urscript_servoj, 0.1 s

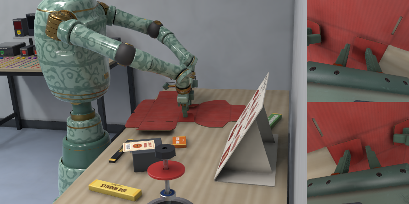R joints 74 12 -104 55 115 -60 53, 539 -48 30, 0 32 -95, -1 95 32, 38. L joints 76 18 -106 61 114 -58 55, 535 83 29, 1 -30 -95, -2 95 -30, 38. Torso joints 375. Base. Camera 831 -1851 686, -23 92 -31, 97 22 -7
servoj([1.2993, 0.2151, -1.8068, 0.9528, 2.0123, -1.0515, 0.9322]) # right
rq_move(166) # right
servoj([1.3244, 0.3135, -1.8519, 1.0585, 1.9932, -1.0119, 0.9643]) # left
rq_move(166) # left
set_torso([0.375])
set_base([0.000, 0.000, 0.0000])

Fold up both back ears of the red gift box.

servoj([1.3090, 0.2303, -1.8082, 0.9800, 2.0045, -1.0497, 0.9473]) # right
servoj([1.3331, 0.3273, -1.8518, 1.0782, 1.9883, -1.0124, 0.9731]) # left
set_base([0.000, 0.000, -0.0001])
